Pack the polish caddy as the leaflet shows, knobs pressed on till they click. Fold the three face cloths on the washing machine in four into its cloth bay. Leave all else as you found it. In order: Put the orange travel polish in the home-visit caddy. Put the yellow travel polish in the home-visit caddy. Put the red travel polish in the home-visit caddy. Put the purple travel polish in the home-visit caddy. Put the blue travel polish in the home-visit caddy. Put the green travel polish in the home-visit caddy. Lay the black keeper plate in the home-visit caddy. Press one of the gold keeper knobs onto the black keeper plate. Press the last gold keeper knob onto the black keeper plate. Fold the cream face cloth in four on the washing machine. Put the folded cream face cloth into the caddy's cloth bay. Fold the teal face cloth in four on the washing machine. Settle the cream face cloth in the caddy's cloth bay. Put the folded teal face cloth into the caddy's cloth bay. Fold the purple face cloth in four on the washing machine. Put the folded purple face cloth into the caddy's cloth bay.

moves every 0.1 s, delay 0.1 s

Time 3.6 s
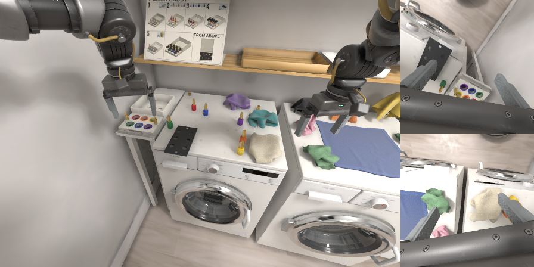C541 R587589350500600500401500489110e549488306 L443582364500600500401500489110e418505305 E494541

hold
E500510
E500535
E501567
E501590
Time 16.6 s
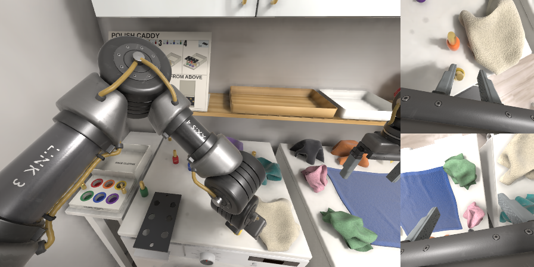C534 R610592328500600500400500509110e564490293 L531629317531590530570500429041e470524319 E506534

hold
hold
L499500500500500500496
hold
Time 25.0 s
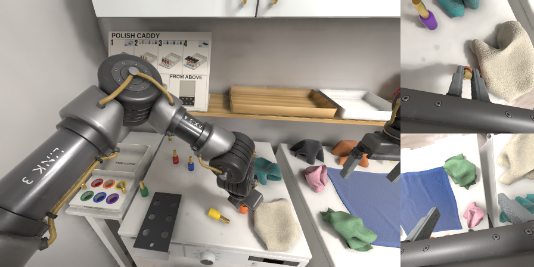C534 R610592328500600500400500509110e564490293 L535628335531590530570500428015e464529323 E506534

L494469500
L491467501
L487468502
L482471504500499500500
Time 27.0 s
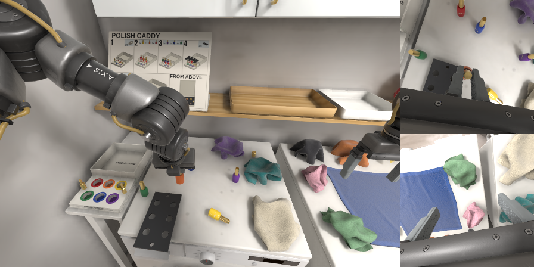C534 R610591329500600500400500509110e564490293 L477605348499590543600500503015e429506318 E506534

L461499508500483501500
L463499508500483501500
L476500505500489500500e490498498
Le497498498
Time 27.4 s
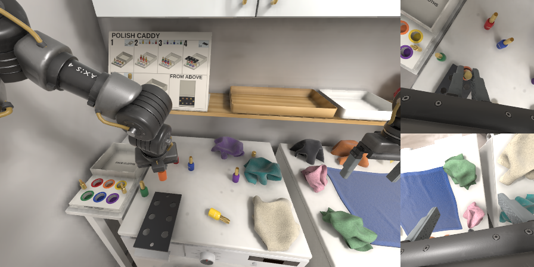C534 R610591329500600500400500509110e564490293 L461605351489590542597500526015e421506318 E506534

L499499500
hold
hold
hold
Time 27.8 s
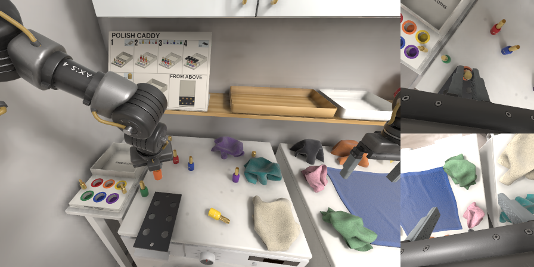C534 R610591329500600500400500509110e564490293 L459605352487590541596500530015e420506317 E506534

hold
R501501501
R505504502502500499500
R509507505503501498500
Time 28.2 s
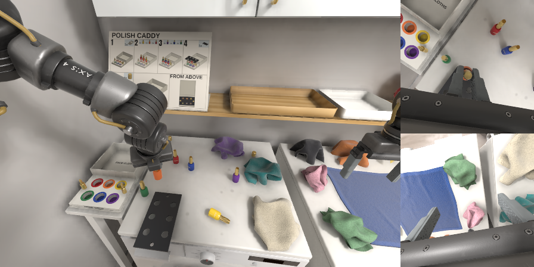C534 R610592329500600500400500509110e564490293 L459605352487590541596500530015e420506317 E506534

R514511508505501496500e499511511
R519514511507502494500e498516516
R525517513509502492500e498520519
R530519515510501491500e500522520
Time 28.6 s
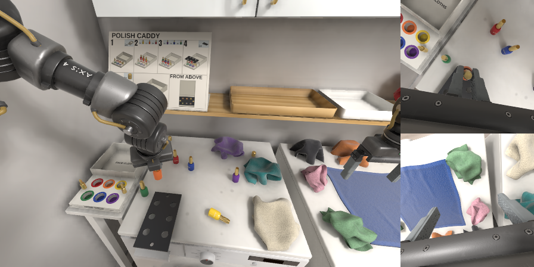C534 R615596332505600506401504511110e564494297 L459605352487590542596500530015e420506317 E506534

R534519516511500490500e501527521
R538518517513500488500e500531523
R541516517514499485500e499535524
R542513517515497483500e498538524
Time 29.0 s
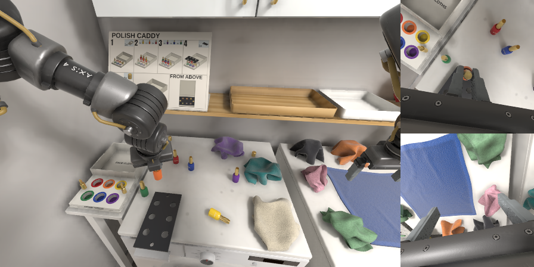C534 R628603338518596521402516513110e564504305 L459605352487590541596500529015e420506317 E506534

R543509518515496482500e498542523
R541505519516494481500e498546522
R538500520516491480500e497549521
R533495519516489479500e497552519
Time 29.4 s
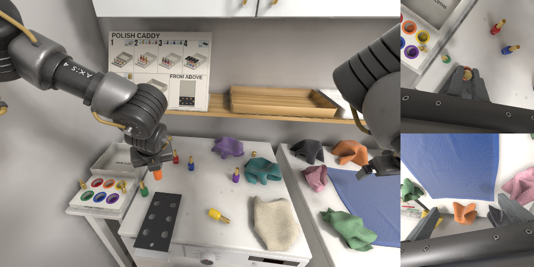C534 R645607345537583540407535513110e564520314 L459605352487590541596500529015e420506317 E506534

R525491520516487479500e496553516
R517488521516485479500e495555513
R508485522515483480500e496554510
R499484521514482481500e495554508
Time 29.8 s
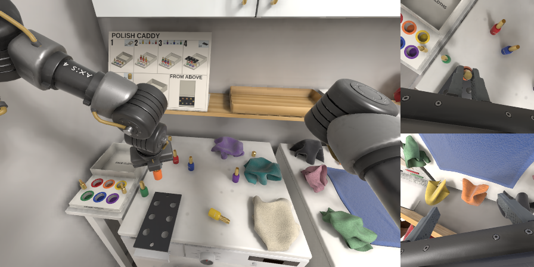C534 R655604353549560563418557508110e563541320 L459605352487590541596500530015e420506317 E506534

R490485521514480482500e495554504
R482487519513480484500e494550501
R476488517512479486500e496548498
R470490515511479488500e495545496
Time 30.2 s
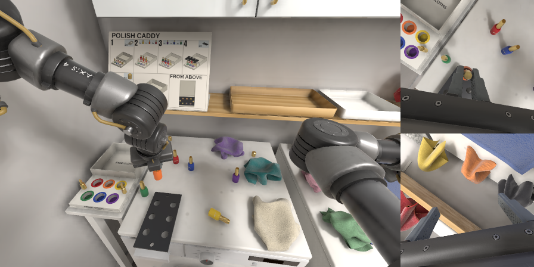C534 R653599362541536584433574501110e561561322 L459605352487590541596500530015e420506317 E506534

R467492512510479489500e495541495
R467494509509481491500e495535494
R468495506508483493500e497531494
R470497504507485495500
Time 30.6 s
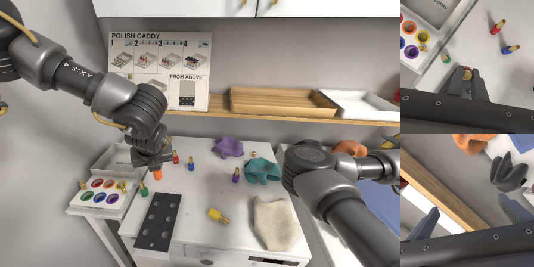C534 R640596367520519596446584494110e559578320 L459605352487590541596500530015e420506317 E506534

R473499502506486496500
R479499501504489497500
R484500500503492498500e499514496
R490500500502495499500e500509497
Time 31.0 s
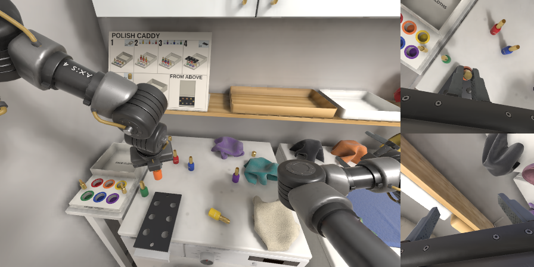C534 R630595368503511599452587492110e558586318 L459605352487590541596500530015e420506317 E506534

Re501504499
hold
hold
R500500500500500499500
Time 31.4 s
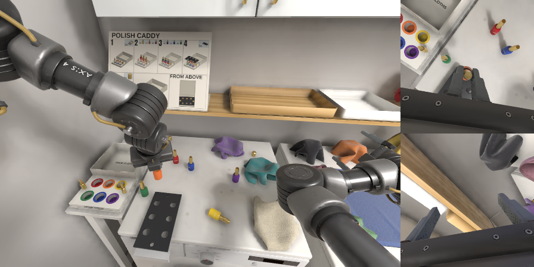C534 R627595368498509600453588491110e558589317 L459605352487590541596500530015e420506317 E506534

R502498499500500498500
R505494498500501495500
R509490497499501492500
R512485497499501488500
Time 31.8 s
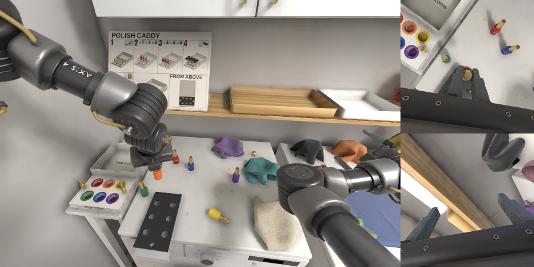C534 R628593368499509600457590491110e558588317 L459605352487590541596500530015e420506317 E506534

R515480495498501484500
R517475494498502479500e512503499
R519471493498502476500e515503499
R520465492497503472500e515502499
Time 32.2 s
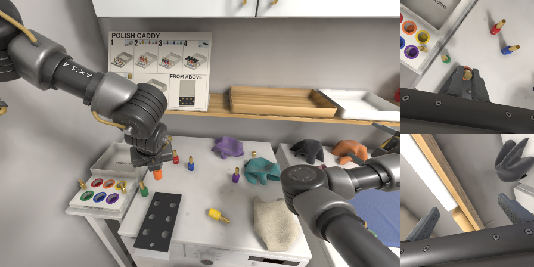C534 R634585366504512599480597489110e561590317 L459605352487590541596500530015e420506317 E506534

R519460492496503469500e516503499
R518455491496503465500e518503497
R515451490495503462500
R512447490494503459500
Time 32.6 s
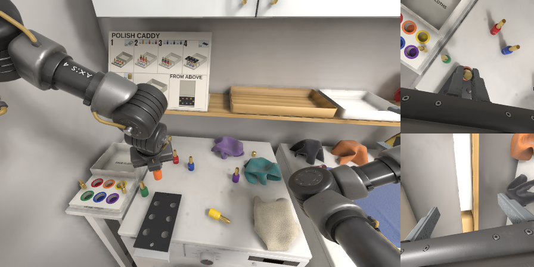C534 R642569363513514598523596484110e568591316 L459605352487590541596500530015e420506317 E506534

R506444491494503456500
R499442493493503454500e521501497
R491440494492503451500e523504494
R482441496491503449500e524505493
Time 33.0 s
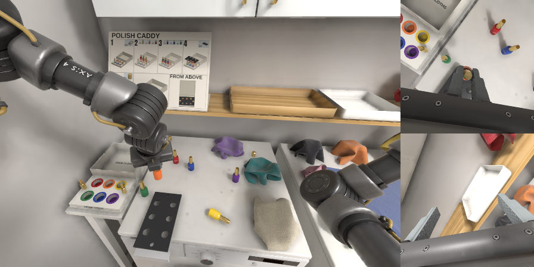C534 R644547360525512596572564474110e577592315 L459605352487590541596500530015e420506317 E506534

R473445499491502448500e522504493
R463449502490501446500e521503493
R454454505489501444500e522503492
R445460508489500445500e521501492
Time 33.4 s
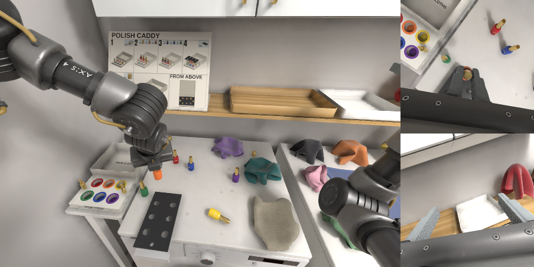C534 R632526360533503594594496467110e588595311 L459605352487590541596500530015e420506317 E506534

R438467510490499447500e521497493
R432474511489497449500e521492495
R432482511489497452500e521486496
R434489510489498455500e523481496
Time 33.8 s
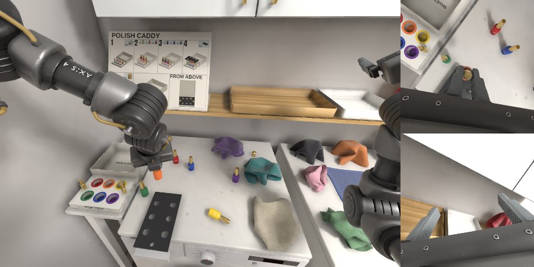C534 R608514364531494595567430474110e599594308 L459605352487590541596500530015e420506317 E506534

R441498509489499459500e522478496
R450507508488501463500e522476496
R461515508487503465500e521475495
R471522507487505466500e523475492
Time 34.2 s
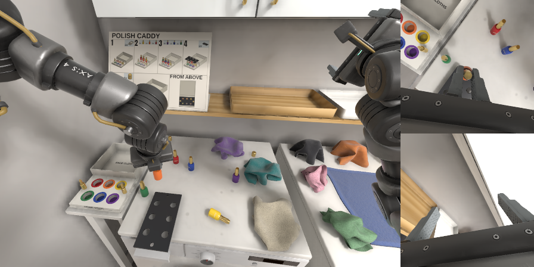C534 R586515367529493596519403487110e610585305 L459605352487590541596500530015e420506317 E506534

R482528507487506468500e522477490
R492533506487507470500e521479488
R502536504486508471500e522481486
R510537502486509473500e521482485
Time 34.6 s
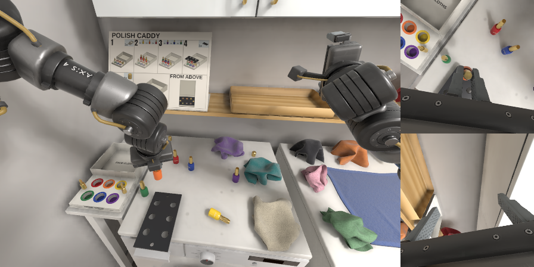C534 R580528370536496593470405508110e623572299 L459605352487590541596500530015e420506317 E506534

R516537501487510475500e520485485
R521537499488510477500e519485484
R525535497488510479500e518489483
R527532495489509482500e516490484
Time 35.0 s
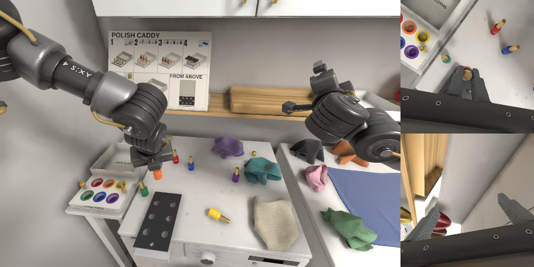C534 R587541370547497588445420526110e629566295 L459605352487590541596500530015e420506317 E506534

R527530494490508484500e515491484
R527527493490508486500e513492484
R526523492491508487500e511494487
R523520492492507489500e509494488
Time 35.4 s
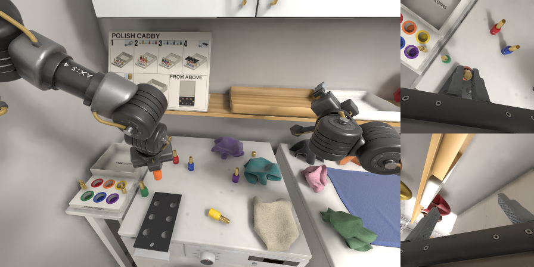C534 R597553368556497583434439543110e635563288 L459606352487590541596500530015e420506317 E506534

R520517492494506491500e507494489
R517514493495505493500e506496492
R514511494496503495500e506498492
R510508496497502496500
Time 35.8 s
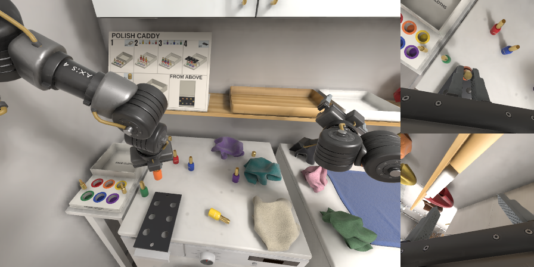C534 R605560365562496579430451552110e638560284 L459606352487590541596500530015e420506317 E506534

R505504498498501498500
hold
hold
hold
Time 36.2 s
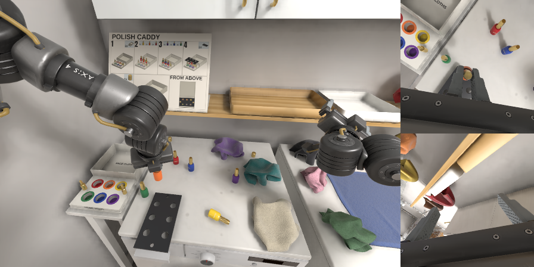C534 R607562364563496578430454554110e640561282 L459606352487590541596500530015e420507318 E506534

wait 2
R498500501
R490501505499496499500
R477503510497490496500
R462506516494483494500
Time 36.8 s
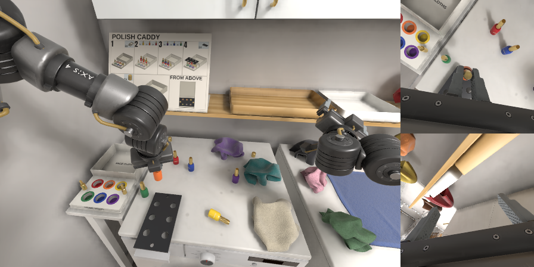C534 R605562366560497580427455552110e639561283 L459606352487590541596500530015e420507318 E506534

R446511519492477492500
R431516519489471490500
R418523515487466487500 L500500500
R408531507484462485500
